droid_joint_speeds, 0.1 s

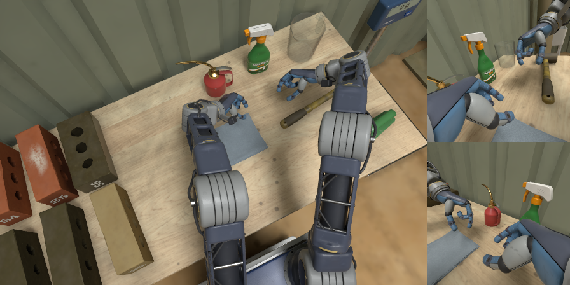R joints 25 44 -22 82 71 85 -68, 706 -317 1028, -16 69 -71, 97 24 1, 18, tips 12 18 104, 13 60 106, 5 37 62, -8 34 55. L joints -26 40 -14 91 -97 -52 114, 722 -181 999, -33 -52 -79, -80 60 -6, 15, tips 13 -20 104, 13 -58 106, 5 -36 62, -9 -33 56. Torso joints 514. Camera 323 61 1908, 35 -11 -93, -43 -90 -6

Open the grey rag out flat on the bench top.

[-0.12, 0.41, -0.23, -0.41, 0.13, 0.13, -0.23, 0.78, 0.000, 0.000, 0.000, 0.000, 0.000, 0.000, 0.000, 0.000, 0.000, 0.000, 0.000, 0.000, -0.03, 0.32, 0.00, -0.34, -0.23, -0.13, 0.04, 0.82, 0.000, 0.000, 0.000, 0.000, 0.000, 0.000, 0.000, 0.000, 0.000, 0.000, 0.000, 0.000, 0.002]
